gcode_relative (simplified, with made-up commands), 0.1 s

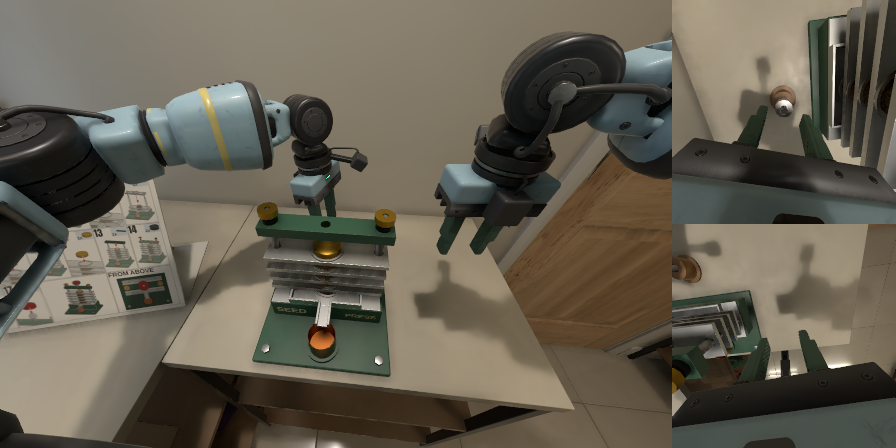R 445 -159 200, 0 0 -100, 9 -100 0, 41. L 572 64 124, -5 -13 -99, -94 35 0, 46. Base. Head 5 42. Camera 201 7 448, 74 7 -67, 9 -100 0

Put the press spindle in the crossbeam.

T2 G91 G1 X-0.5 Y0.0 Z-8.5
